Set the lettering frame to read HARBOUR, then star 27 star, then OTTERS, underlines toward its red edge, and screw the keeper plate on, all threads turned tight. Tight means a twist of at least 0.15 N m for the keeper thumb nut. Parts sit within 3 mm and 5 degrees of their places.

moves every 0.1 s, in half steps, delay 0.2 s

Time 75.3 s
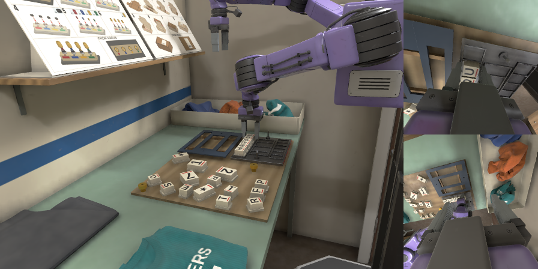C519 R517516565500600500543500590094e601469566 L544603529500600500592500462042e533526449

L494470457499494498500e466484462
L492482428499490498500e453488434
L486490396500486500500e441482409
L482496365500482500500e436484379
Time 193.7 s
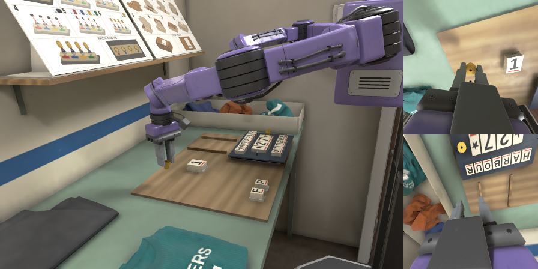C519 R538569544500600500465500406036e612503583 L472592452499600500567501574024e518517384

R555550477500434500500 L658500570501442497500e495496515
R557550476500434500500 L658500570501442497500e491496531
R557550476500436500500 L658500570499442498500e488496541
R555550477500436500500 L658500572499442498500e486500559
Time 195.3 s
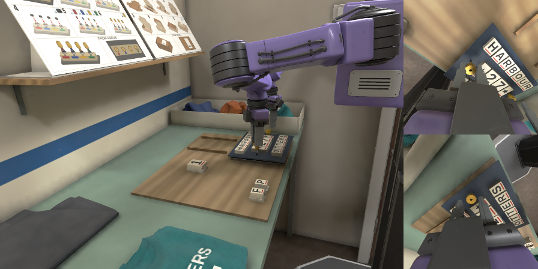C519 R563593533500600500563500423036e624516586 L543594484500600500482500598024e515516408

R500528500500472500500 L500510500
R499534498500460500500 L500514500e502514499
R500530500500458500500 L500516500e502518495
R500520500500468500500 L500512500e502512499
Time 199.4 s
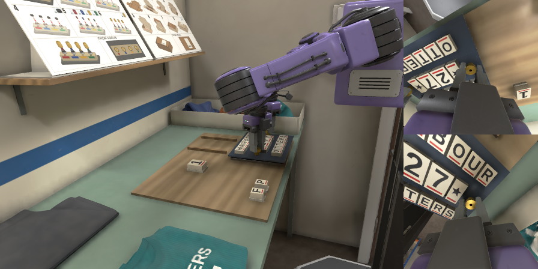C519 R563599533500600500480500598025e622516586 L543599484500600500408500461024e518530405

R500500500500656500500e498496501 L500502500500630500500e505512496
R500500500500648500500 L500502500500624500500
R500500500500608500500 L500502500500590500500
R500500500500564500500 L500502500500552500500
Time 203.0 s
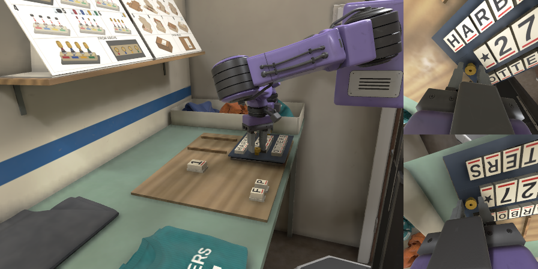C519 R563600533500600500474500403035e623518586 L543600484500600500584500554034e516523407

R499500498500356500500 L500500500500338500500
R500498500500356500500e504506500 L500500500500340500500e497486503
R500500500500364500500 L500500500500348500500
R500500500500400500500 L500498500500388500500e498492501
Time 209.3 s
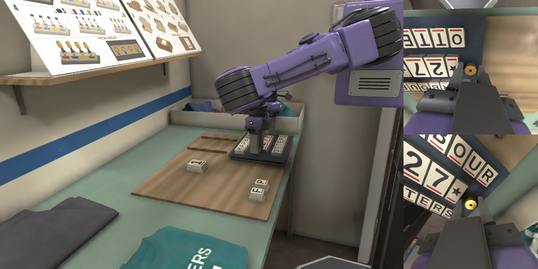C519 R563600533500600500442500581034e622516586 L543600484500600500463500407034e518529405

R500500500500356500500e502506499 L502500499500340500500e498492505
R500498500500356500500 L500500500500340500500
R500498500500356500500e503506501 L500500500499340498500e498492505
R500498500500358500500 L500500500499340498500e498490505
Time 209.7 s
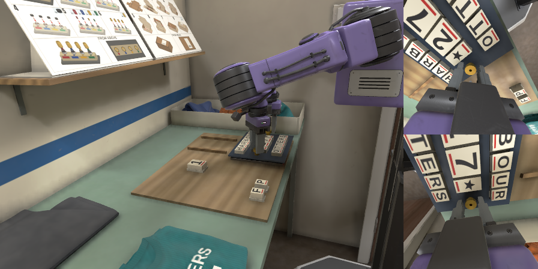C519 R563600533500600500401500516034e622517586 L543600484500600500548500412034e517527406

R500500500500358500500 L500500500500340500500e497492503
R499500498500356500500 L500500500500338500500
R500500500498356501500 L500500500500338500500e497490503
R500500500498356501500e504504500 L500498500500338500500
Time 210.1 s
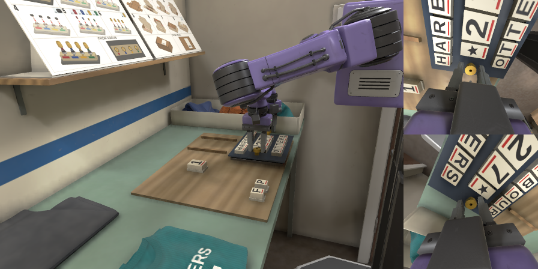C519 R563600533500600500419500442034e622518586 L543600484500600500598500481034e517525407

R500500500498356501500 L502500499500340500500
R502500499500356500500e504506499 L502500499500340500500e496490501
R502500499500356500500 L502500499500340500500
R500500500500358500500 L499500498500340500500e497486503
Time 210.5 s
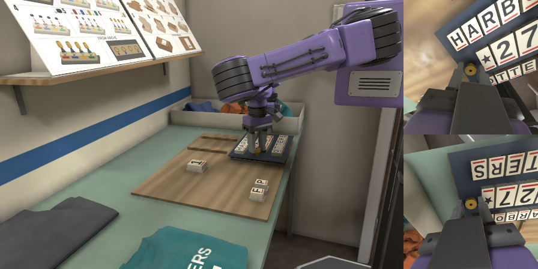C519 R563600533500600500484500401034e623518586 L543600484499600500577501564034e516523408

R500500500500358500500 L499500498500338500500e497486503
R500500500500364500500 L500500500502346499500
R500500500500400500500 L500498500502388499500e498490501
R500500500498442501500 L500498500500436500500
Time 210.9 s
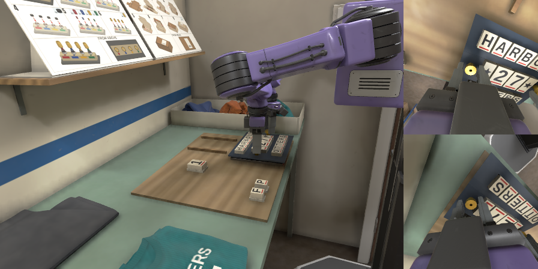C519 R563600533500600500558500419034e623518586 L543600484500600500500500600034e516521408

L500500500
R500500500500492500500
hold
hold
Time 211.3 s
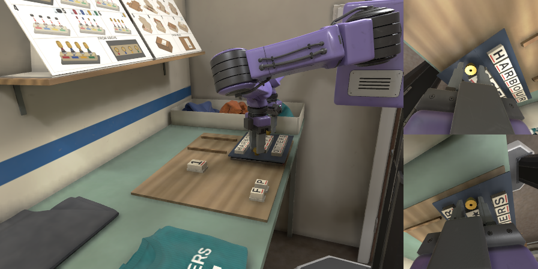C519 R563600533500600500582500443034e623518586 L543600484500600500463500593034e516520409

R500500500500500500481 L500500500500500500481
hold
hold
hold
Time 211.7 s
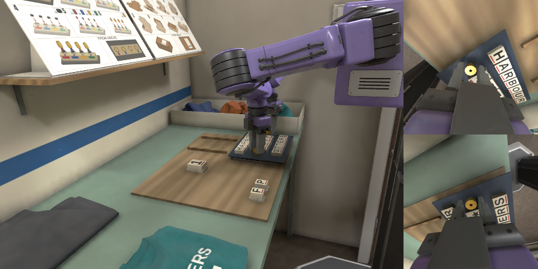C519 R563600533500600500583500444025e623518586 L543600484500600500462500593025e516520409

R500500500500508500500 L500500500500508500500
R500500500500548500500e504506500 L500500500500548500500e500508496
R500500500500594500500 L500500500500596500500
R500500500500628500500 L500500500500634500500e503516490
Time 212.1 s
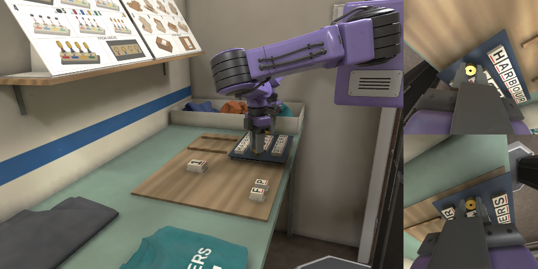C519 R563600533500600500579500439024e623518586 L543600484500600500468500595024e516520409

R500500500500646500500e500498500 L500500500500652500500
R500500500500652500500 L500500500500658500500
R500500500500656500500e500500500 L500500500500660500500e503514492
R500500500500656500500 L500500500500662500500
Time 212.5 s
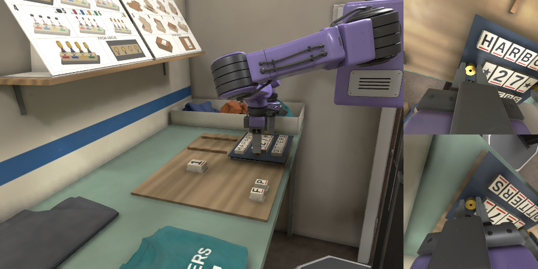C519 R563600533500600500517500401024e623518586 L543600484500600500543500590024e516522408

R500500500500656500500e500500500 L500500500500662500500e503514492
R500500500500656500500 L500500500500662500500e504516494
R500500500500656500500 L500500500500662500500
R500500500500656500500e498498501 L500500500500662500500e504514494
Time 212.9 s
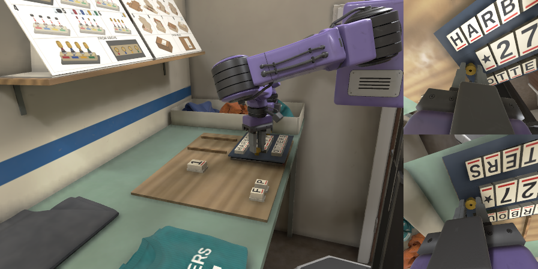C519 R563600533500600500437500422024e623518586 L543600484500600500597500524024e517524407

R500500500500656500500 L500500500500662500500e505516496
R500500500500656500500 L500500500500662500500
R500500500500656500500e498496501 L500500500500662500500e503510497
R500500500500656500500 L500500500498662501500e503512497
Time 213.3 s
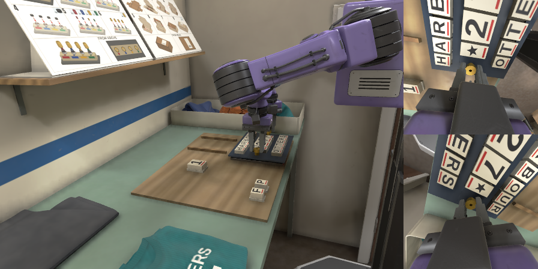C519 R563600533500600500400500496024e622517586 L543600484500600500580500440024e517526406

R500500500500656500500 L500500500498662501500
R500500500500656500500e497498499 L500500500498662501500e505516496
R500500500500656500500 L500500500500662500500
R500500500500656500500e498500501 L500500500500662500500e505514496
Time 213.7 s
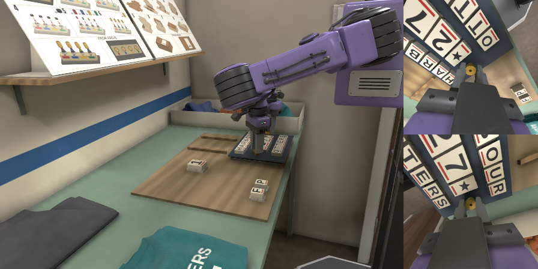C519 R563600533500600500431500573024e622516586 L543600484500600500504500400024e518528406

R500500500500656500500 L500500500500662500500e505514496
R500500500500656500500 L500500500500662500500
R500500500500656500500e497498499 L500500500500662500500e504510499
R500500500500656500500 L500500500500662500500e504510499
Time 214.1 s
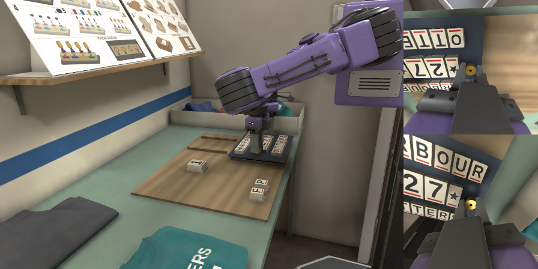C519 R563600533500600500510500600024e622516586 L543600484500600500426500433024e518530405

R500500500500648500500 L500500500500654500500
R500500500500608500500 L500500500500612500500e504508499
R500500500500564500500 L500500500500564500500
hold
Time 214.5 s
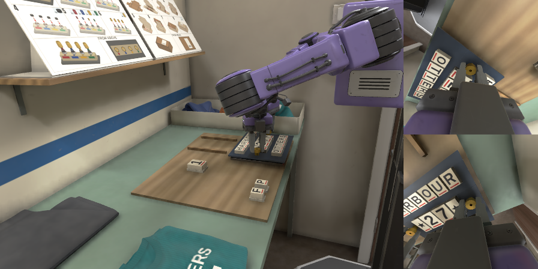C519 R563600533500600500577500563024e621515586 L543600484500600500400500509024e519531405

L500500500500510500500
hold
hold
hold
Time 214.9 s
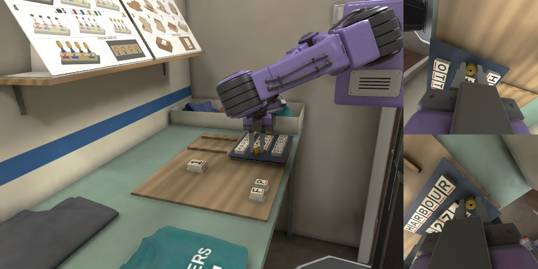C519 R563600533500600500585500553024e621515586 L543600484500600500402500521024e519532404

R500500500500500500510 L500500500500500500510
hold
hold
hold
R500498500500492500500 L500498500500492500500
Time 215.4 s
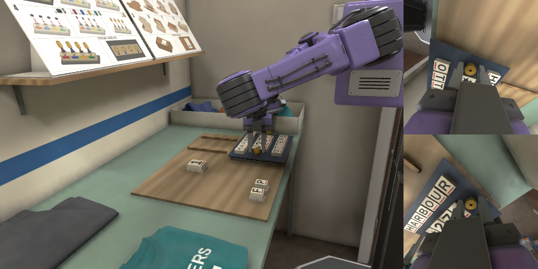C519 R563600533500600500585500553034e621515586 L543600484500600500402500521034e519532404

R500498500500452500500e503504501 L500498500500450500500e498496501
R500500500500406500500 L500500500500404500500e496492501
R500500500500370500500 L500500500500366500500e497492503
R500500500500354500500 L500500500500348500500e497492503
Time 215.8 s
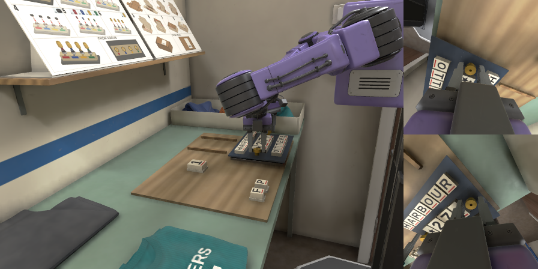C519 R563600533500600500572500569034e621516586 L543600484500600500400500500034e519531405

R500500500500348500500 L500500500500342500500e497492503
R500500500500344500500 L502500499500338500500e497490503
R500500500500344500500 L502500499500338500500e497490503
R500500500500344500500 L500500500500338500500e496486506
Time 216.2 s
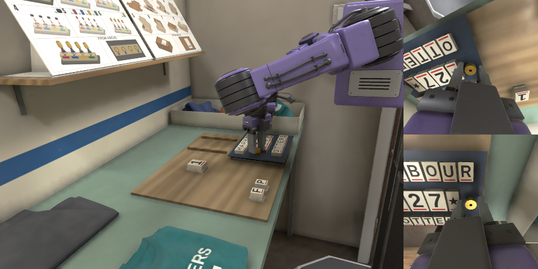C519 R563600533500600500499500600034e622516586 L543600484500600500433500426034e518530405

R500500500500344500500 L500500500500338500500e496488506
R500500500500344500500 L500498500500338500500e498492505
R500500500500344500500 L500500500500338500500
R500500500500344500500e502504499 L500498500500338500500e497488508
